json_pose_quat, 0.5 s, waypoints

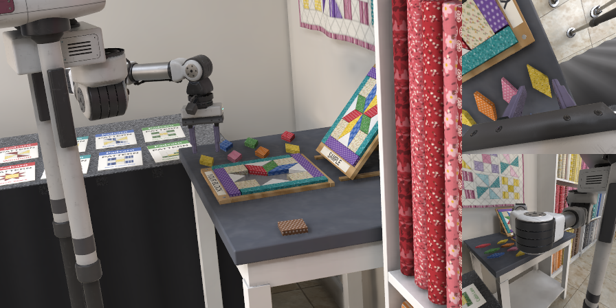R 528 119 45, 0 0 -100, -91 41 0, 53. Base. Camera -121 -1822 619, 33 90 -28, 92 -37 -9
{"arm": {"position": [0.528, 0.119, 0.045], "rotation": [0.000, -0.541, 0.841, 0.000], "gripper": 0.053}, "base": [0.000, 0.000, 0.000]}

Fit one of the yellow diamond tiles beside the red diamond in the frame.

{"arm": {"position": [0.527, 0.122, 0.042], "rotation": [0.002, -0.535, 0.845, -0.002]}}
